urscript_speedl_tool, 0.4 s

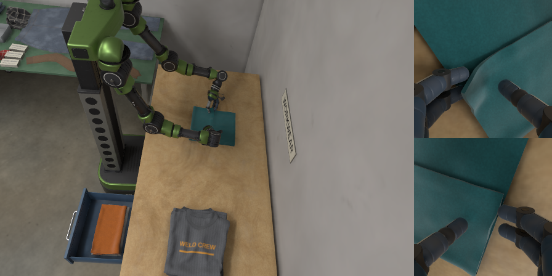R 161 1595 1098, -1 95 32, 27 31 -91, 33, tips 0 -26 145, 12 24 146, -12 24 146. L 195 1595 1336, 1 95 -31, -62 -24 -75, 33, tips 0 26 146, 12 -24 147, -12 -25 147. Base. Camera 2432, 8 82 57, 99 -10 0

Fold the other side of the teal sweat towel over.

speedl(in_tool([0.007, 0.001, -0.036, 0.00, 0.00, 0.00]), a=5) # right
rq_move(190) # right
set_thumb([0.000, 0.000, 0.000]) # right
set_index([0.000, 0.000, 0.000]) # right
set_middle([0.000, 0.000, 0.000]) # right
speedl(in_tool([0.008, -0.006, -0.038, 0.00, 0.00, 0.00]), a=5) # left
rq_move(189) # left
set_thumb([0.000, 0.000, 0.000]) # left
set_index([0.000, 0.000, 0.000]) # left
set_middle([0.000, 0.000, 0.000]) # left
set_base([0.000, 0.000, 0.000])
